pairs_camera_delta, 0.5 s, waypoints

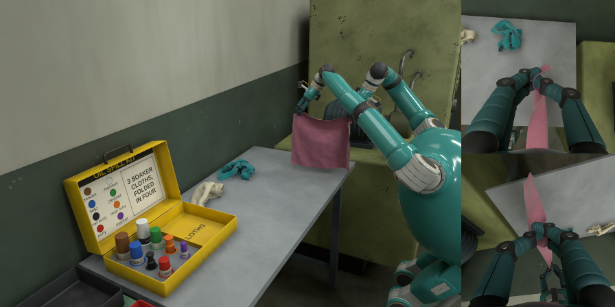R 549 -163 1638, -30 78 55, -66 25 -71, 0, tips 0 1 143, 12 -2 145, -12 5 147. L 334 -204 1765, -41 69 59, 53 -35 77, 0, tips 0 -2 142, 12 -3 148, -12 -4 148. Base. Camera 1643, -6 -93 -37

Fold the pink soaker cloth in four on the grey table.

R: position x=+0 y=+0 z=+0 rotation rx=+0.0 ry=+0.1 rz=+0.1 thumb thumb_x=+0 thumb_y=+26 thumb_z=-19 index index_x=+0 index_y=-21 index_z=-13 middle middle_x=+0 middle_y=-25 middle_z=-16 | L: position x=+0 y=+0 z=+0 rotation rx=+0.0 ry=+0.0 rz=+0.1 thumb thumb_x=+0 thumb_y=-26 thumb_z=-19 index index_x=+0 index_y=+29 index_z=-18 middle middle_x=+0 middle_y=+27 middle_z=-17 | base forward=+0 left=+0 turn_left=+0.0
